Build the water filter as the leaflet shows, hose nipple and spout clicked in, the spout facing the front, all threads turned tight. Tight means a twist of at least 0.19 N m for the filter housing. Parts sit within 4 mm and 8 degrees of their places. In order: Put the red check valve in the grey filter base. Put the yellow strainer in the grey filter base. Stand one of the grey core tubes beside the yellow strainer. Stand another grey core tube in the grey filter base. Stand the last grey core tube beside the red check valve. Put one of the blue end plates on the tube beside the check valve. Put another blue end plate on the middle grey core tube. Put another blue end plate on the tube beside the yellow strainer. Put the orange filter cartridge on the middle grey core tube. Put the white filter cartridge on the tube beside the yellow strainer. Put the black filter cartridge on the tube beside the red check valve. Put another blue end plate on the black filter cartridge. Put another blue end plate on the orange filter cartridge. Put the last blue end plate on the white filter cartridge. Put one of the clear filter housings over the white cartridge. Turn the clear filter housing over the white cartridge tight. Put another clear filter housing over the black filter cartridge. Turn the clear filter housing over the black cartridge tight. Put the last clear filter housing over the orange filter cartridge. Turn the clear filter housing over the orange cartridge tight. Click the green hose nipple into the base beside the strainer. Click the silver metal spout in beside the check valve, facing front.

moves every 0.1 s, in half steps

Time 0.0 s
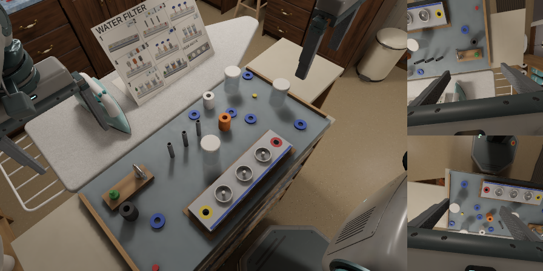C556 R567605372500600500429500430128e642555408 L435608317500600500429500430128e462560238

R502498499 L502498499
R502500499
Re497498503 L502500499e497498503
Re496494505 Le495494503
Re498488508 Le492488500
R502500499e497482512 Le490484499
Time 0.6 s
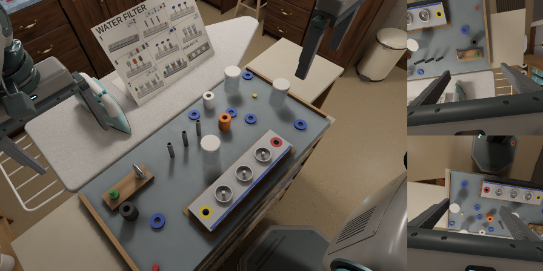C556 R567605372500600500429500430128e642554409 L435608317500600500429500430128e461559238

Re496478513 Le488478497
Re496474513 Le488474497
Re496472515 Le487470496
Re496468515 Le487468496
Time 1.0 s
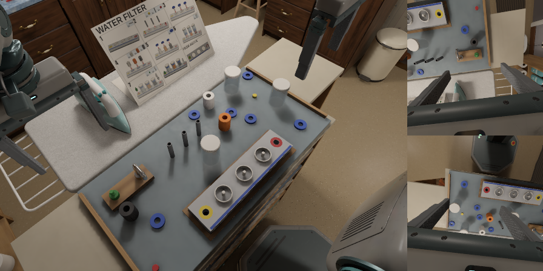C556 R566605372500600500429500430128e641550411 L435608317500600500429500430128e460555237

Re495466517 Le485468496
Re493466517 Le485466496
Re493466517 Le486466498
Re494468515 Le488466499
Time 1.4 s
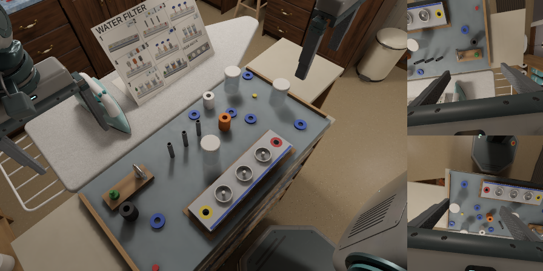C556 R566605372500600500429500430128e641544413 L435608317500600500429500430128e458550235

Re492470514 Le487470501
Re492472512 Le489472501
Re492474512 L502496499e489474501
R502498499e493480510 Le491478502
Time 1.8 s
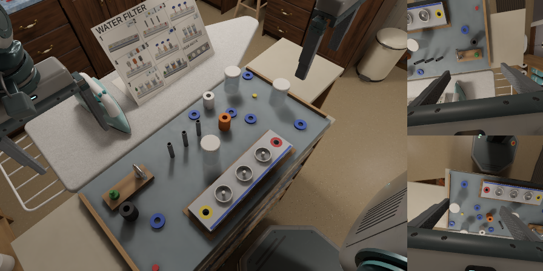C556 R567605372500600500429500430128e640539415 L435608317500600500429500430128e456545234

R502496499e493484509
Re495490505
hold
hold
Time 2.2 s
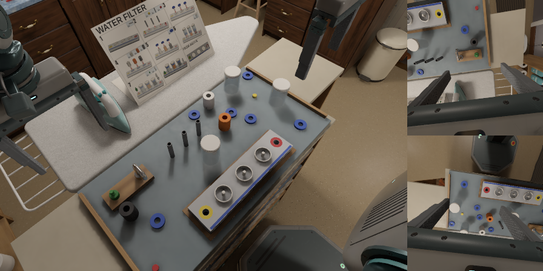C556 R567605372500600500429500430128e640537416 L435609317500600500429500430128e455542234

hold
hold
B496503500
B487511501
B475520501
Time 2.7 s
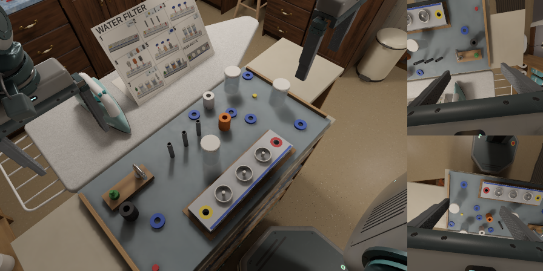C556 R567606371500600499429500430128e640537413 L435609316500600499429500430128e456542231

B467526502
B467526502
B476519502
B490509500
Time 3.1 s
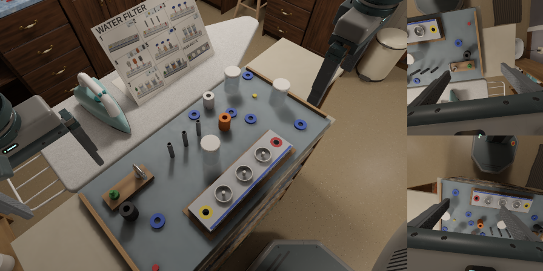C556 R569604350500600501429500429128e641536397 L437607294500600501429501429128e458542214

hold
hold
hold
hold
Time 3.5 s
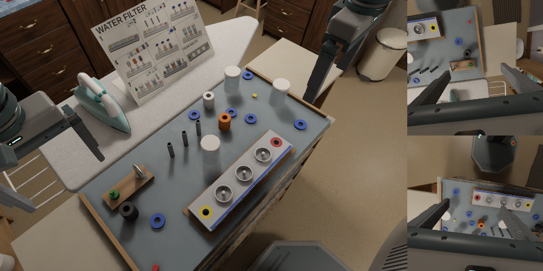C556 R568606355500600499429499430128e641537397 L437609300500600499429500429128e457542215

hold
hold
hold
hold
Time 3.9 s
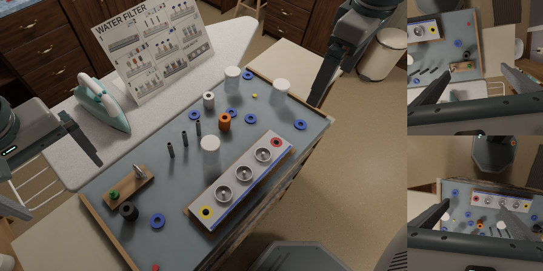C556 R568605352500600500429500429128e641537397 L437608296500600500429500429128e457542214

hold
hold
hold
hold
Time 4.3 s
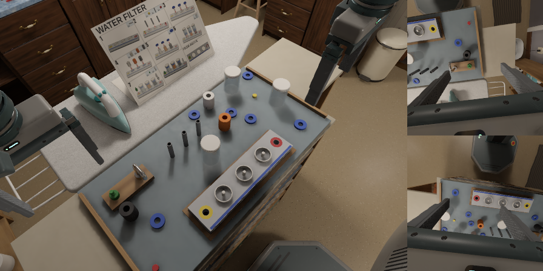C556 R568605353500600500429500429128e641537397 L437608297500600500429500429128e457542214

R502498501 L504498495
R495498517 L513500489
R487500538 L527504477
R478510564 L547520459
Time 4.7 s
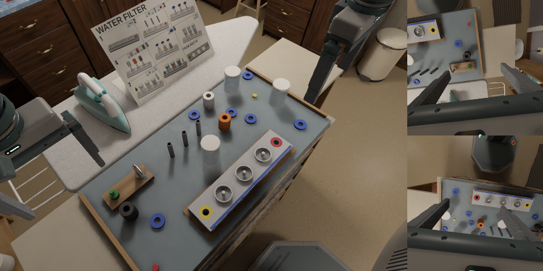C556 R567605355500600500429500429128e641538397 L438609296500600500429500429128e457542213

R469524589500500500460e496538522 L561544444500500500460
R462540608500500500460e491546524 L572570435500500500460
R456552621502500501460e487552525 L575588432500500500460
R452560626502500501460e482554526 L575600432501500498460e483566435
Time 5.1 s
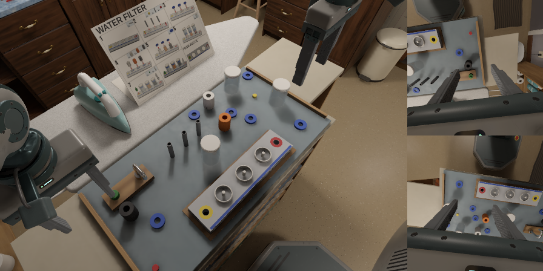C556 R562609367500600499429500429088e640544401 L447616288500600500429500429079e457546202

R452566628502500501460e476554525 L572608435501500498460
R452570626502500501473e473554523 L567614438501500498482
R454572626e467550520 L564620443
R455574624 L558624450e483578470
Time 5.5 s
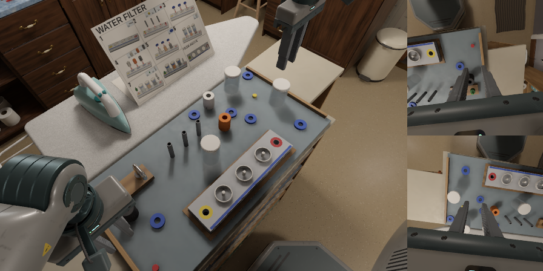C556 R553620390501600499429500429032e637553404 L459636278500600500429500429032e455557193

R455576624 L552628456e483580481
R455580622 L541634466
R456582619 L530636473500502500500e482578499
R462578606 L519628483e483578510
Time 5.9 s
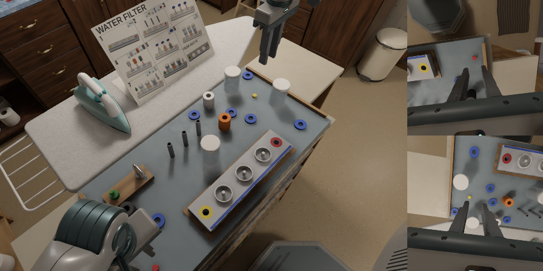C556 R546631406501600499429500429032e630560407 L465654272500600500429500429032e452569190

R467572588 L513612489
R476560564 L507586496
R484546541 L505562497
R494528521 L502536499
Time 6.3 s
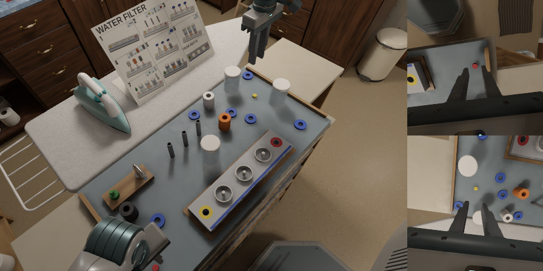C556 R540643421501600499429500429032e624567408 L467673271500600500429500430032e450578192

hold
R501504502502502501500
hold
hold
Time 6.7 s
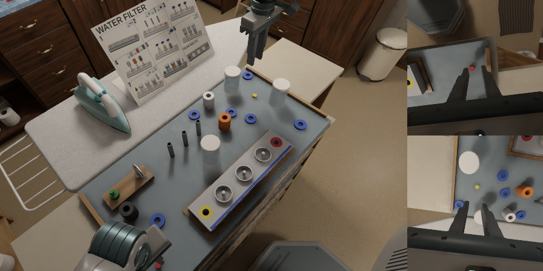C556 R540645422500600500429500430032e624568408 L467675271500600500429500430032e450579192

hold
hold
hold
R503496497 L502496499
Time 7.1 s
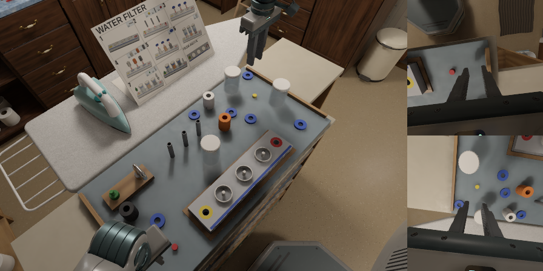C556 R540645422500600500429500430032e624568408 L467675271500600500429500430032e450579192

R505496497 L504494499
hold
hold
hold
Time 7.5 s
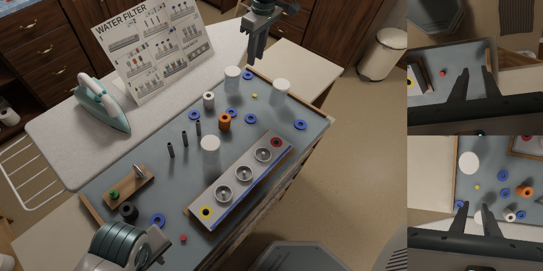C556 R540645422500600500429500430032e624568408 L467674271500600500429500430032e450579192

hold
L507486504
L515474513
L531464531
L549466549
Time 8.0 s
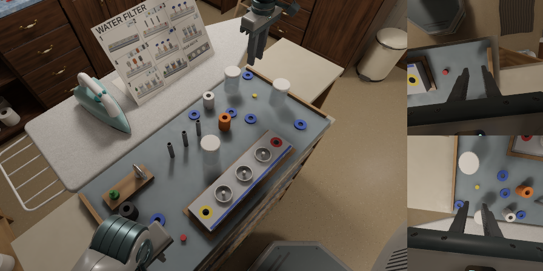C556 R540645422500600500429500430032e624568408 L468672272500600500429500430032e449578194

L565476564e487474598
L573490574e488478617
L570510569e490488616
L560524558
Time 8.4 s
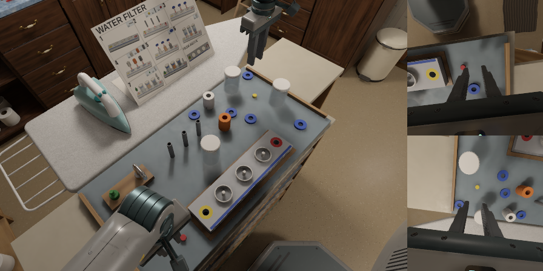C556 R540645422500600500429500430032e624568408 L478669283500600500429500430032e447574209

L543530539
L526528524
L514520510
hold
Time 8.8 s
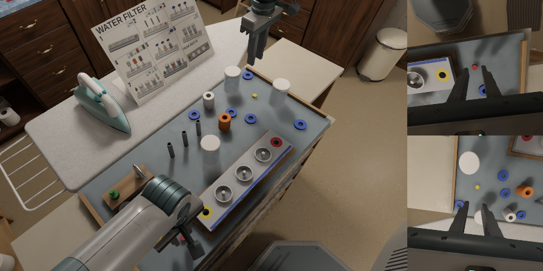C556 R540645422500600500429500430032e624568408 L484674289500600500429500430032e446576219

hold
hold
hold
L501516498
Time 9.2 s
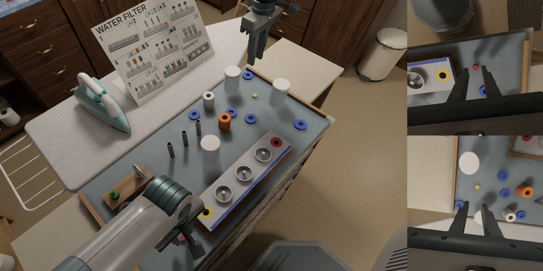C556 R540645422500600500429500430032e624568408 L484675289500600500429500430032e446576219

L501530498
L501538496
L501532498
L502522499
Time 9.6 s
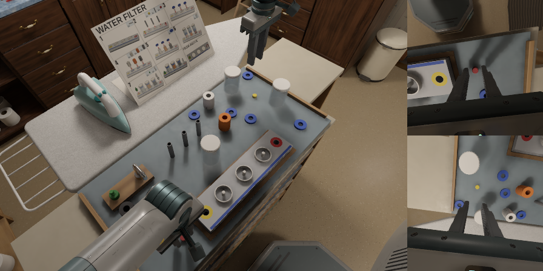C556 R540645422500600500429500430032e624568408 L484680289500600500429500430032e446579220

L502512499
L502506499
hold
L501500498
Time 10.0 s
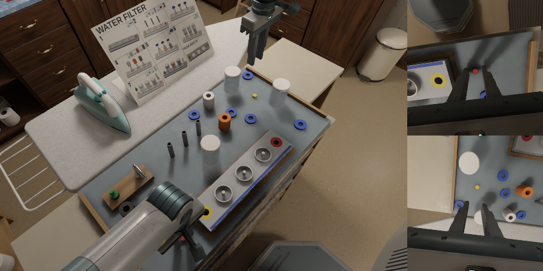C556 R540645422500600500429500430032e624568408 L484681289500600500429500430032e446580220

L501498498500500500478
hold
hold
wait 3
L502478499
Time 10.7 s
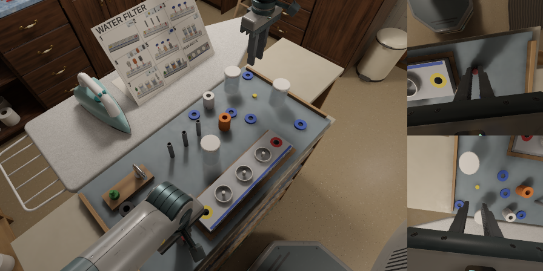C556 R540645422500600500429500430032e624568408 L484681289500600500429500430015e446580220

L506456502
L523436521e506458524
L546428542e511450563
L574434569e516452604
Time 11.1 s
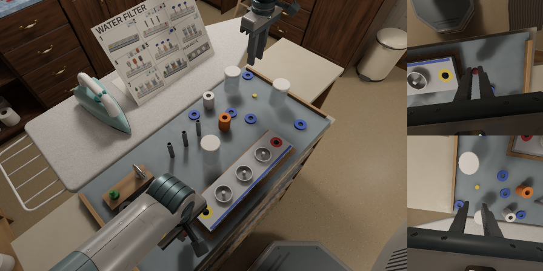C556 R540645422500600500429500430032e624568408 L486674291500600500429500430015e447575223

L592444586e523460631
L603458598e531470648
L609466601e540474653
L612474604e549480653
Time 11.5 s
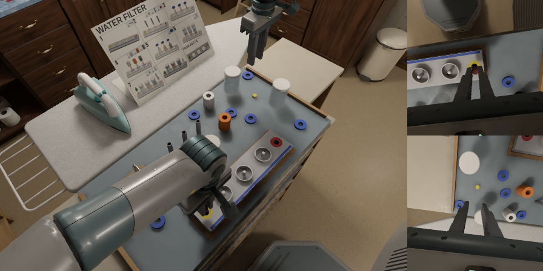C556 R540645422500600500429500430032e624568408 L501666306499600500429499430015e451569245

L613480602e559488652
L612484604e567494647
L614488605e573498641
L614492605e577504634
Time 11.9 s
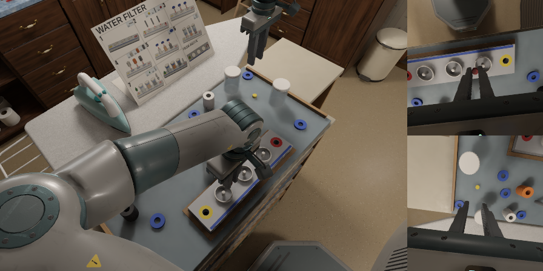C556 R540645422500600500429500430032e624568408 L518663323499600499429499430015e460567268

L614494605e586508630
L613500602e590514623
L613504602e594518616
L610510604e596526608
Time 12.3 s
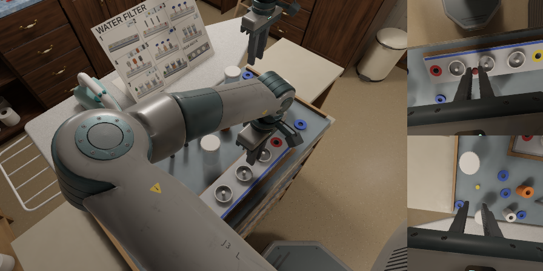C556 R540645422500600500429500430032e624568408 L535663340500600499429499430015e474568289

L609516601e599530600
L599526592
L583534575
L558538552
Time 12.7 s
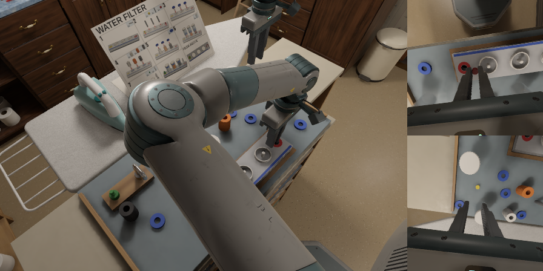C556 R541645422500600500429500430032e624568408 L551667356500600499429499430015e489573304

L533536530
L515526513
hold
hold
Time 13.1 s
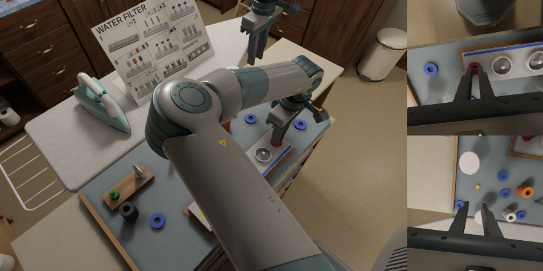C556 R540645422500600500429500430032e624568408 L555672360500600500429500430015e493577308

hold
hold
L501498498
hold
hold
